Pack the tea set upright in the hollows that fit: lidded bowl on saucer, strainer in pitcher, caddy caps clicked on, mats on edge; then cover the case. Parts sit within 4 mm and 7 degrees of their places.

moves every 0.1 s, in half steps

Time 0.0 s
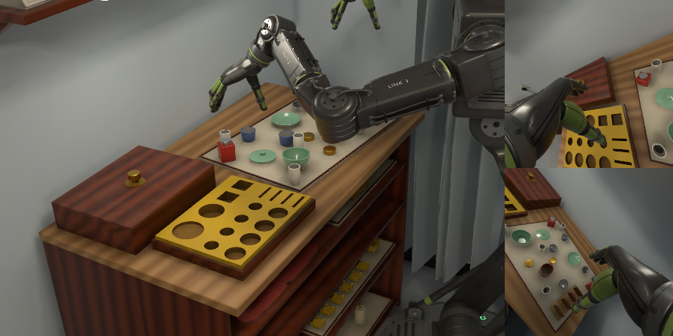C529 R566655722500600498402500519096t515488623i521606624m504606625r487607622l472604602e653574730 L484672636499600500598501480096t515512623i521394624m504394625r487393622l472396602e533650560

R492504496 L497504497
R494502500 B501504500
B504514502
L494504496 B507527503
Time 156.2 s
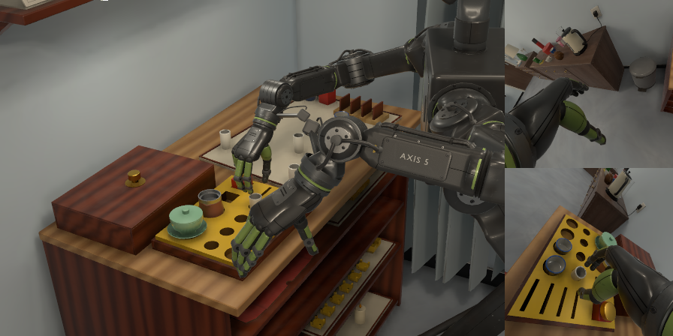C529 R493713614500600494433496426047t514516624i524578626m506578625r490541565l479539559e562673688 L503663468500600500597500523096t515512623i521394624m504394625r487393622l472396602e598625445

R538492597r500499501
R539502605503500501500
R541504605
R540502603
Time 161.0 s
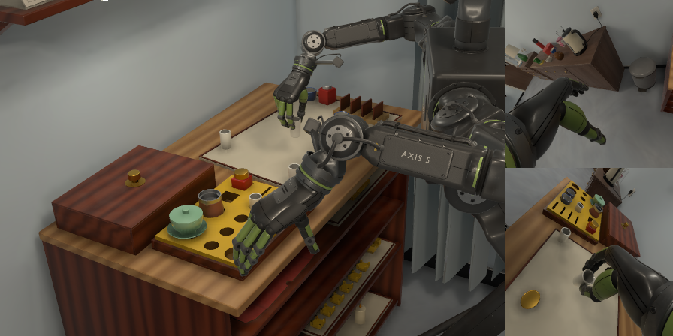C529 R518707682499600500434499425025t514524624i524563626m506564625r490540560l479540555e605652709 L504662468500600500597500523096t515512623i521394624m504394625r487393622l472396602e598625445

R460486404t502512498l500500498
R459496400r500501498l500500498
R458502398t502513497r500501498l500501498
R459502400i498492498e431526481
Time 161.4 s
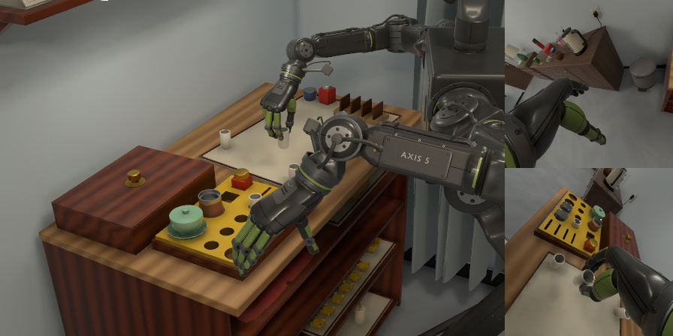C529 R509705659499600500434499425025t514524624i524563626m506563625r490541558l479540552e593660706 L504662468500600500597500523096t515512623i521394624m504394625r487393622l472396602e598625445

R461502399r500501499l500501499
R461500399t502514497i498491497m500494498l500501499
R461502401t502515497r499501499
R459502402r499501499
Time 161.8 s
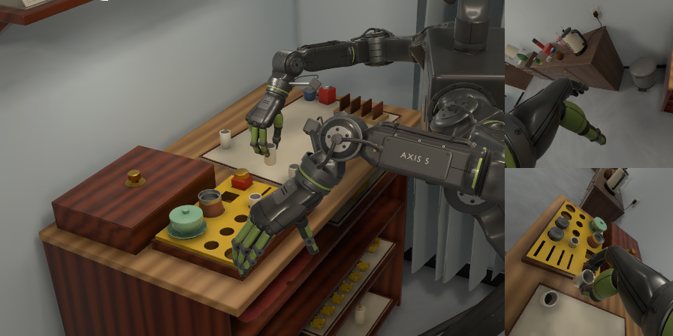C529 R500705637499600500434499425024t514524624i523563626m506563625r490542556l478541551e576666699 L504662468500600500597500523096t515512623i521394624m504394625r487393622l472396602e598625445

R461502401i499491497r499502499
R461500399
R461500401
R464502402e428502435
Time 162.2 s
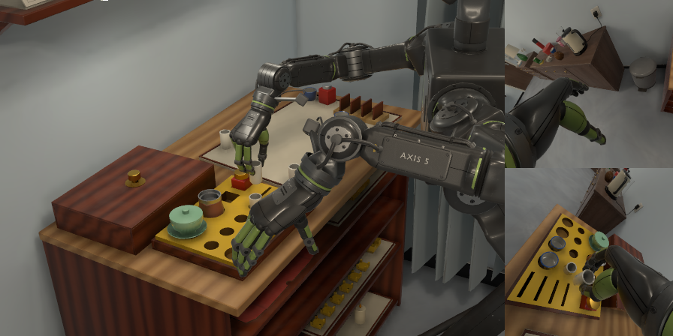C529 R492705617500600500434499425024t514524624i524563625m507563625r489543556l478541551e559671686 L504662468500600500597500523096t515512623i521394624m504394625r487393622l472396602e598625445

R466504408
R468508416
R478524438
R486538463
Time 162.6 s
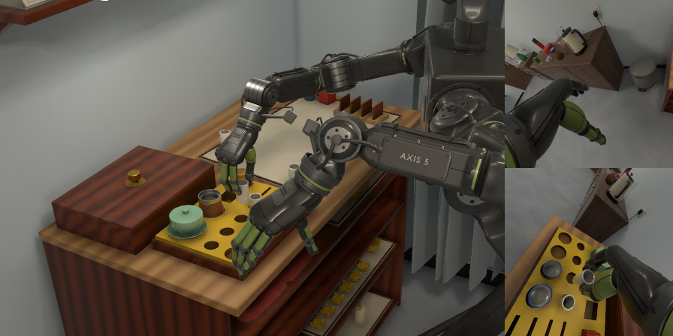C529 R483708596500600500434500425024t514524624i524563625m507563625r489543556l478541551e547672672 L503662468500600500597500523096t515512623i521394624m504394625r487393622l472396602e598625445

R495540485
R501530496
R503516501
hold
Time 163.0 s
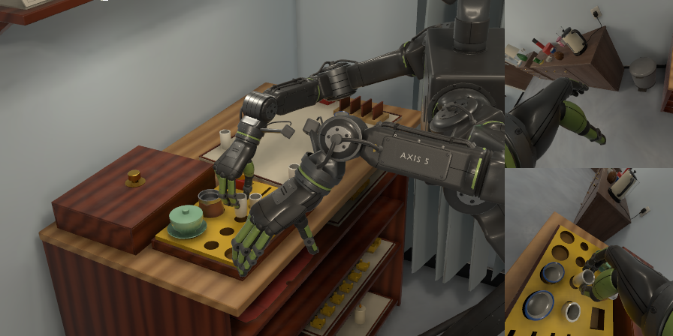C529 R482714594499600500434499425024t514524624i524563625m507563625r489543556l478541551e547675670 L504662468500600500597500523096t515512623i521394624m504394625r487393622l472396602e598625445

hold
Rt503515497
R503502501
hold
